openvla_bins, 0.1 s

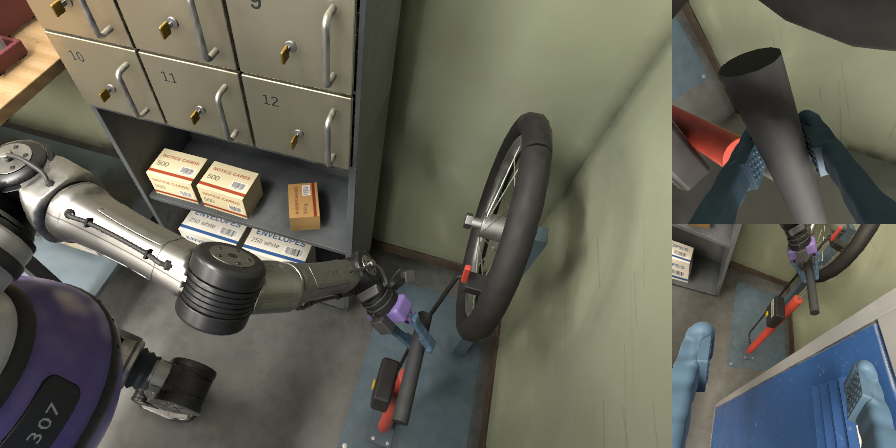R -211 361 477, 55 -23 80, 83 23 -50, 100. L 171 242 871, 65 71 27, 61 -27 -74, 22. Camera 1492, 0 -57 -82

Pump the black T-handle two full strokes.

128 128 128 128 128 128 255 128 128 128 128 128 128 0
